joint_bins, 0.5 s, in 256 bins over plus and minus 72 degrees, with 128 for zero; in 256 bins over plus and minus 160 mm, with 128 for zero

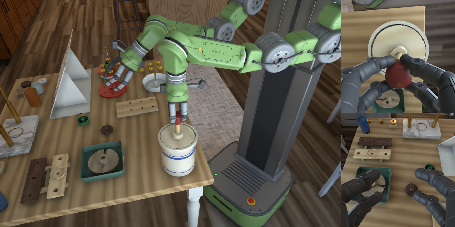R joints 8 -33 78 69 143 80 -95, 591 -329 298, 66 -33 -67, -44 -90 0, 47, tips 18 -31 147, 18 31 147, -18 31 147, -18 -31 147. L joints -29 9 66 33 53 -138 -44, 519 -50 252, 1 0 -100, 59 81 0, 5, tips 21 9 144, 18 -12 144, -18 -11 144, -18 13 144. Torso joints 790. Base. Camera 953 433 831, -49 -58 -66, -74 67 -4

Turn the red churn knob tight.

128 128 128 128 128 128 128 95 128 128 128 128 128 128 128 128 128 128 128 128 128 131 113 145 137 116 31 0 128 128 128 128 128 128 128 128 128 128 128 128 128 128 128 128
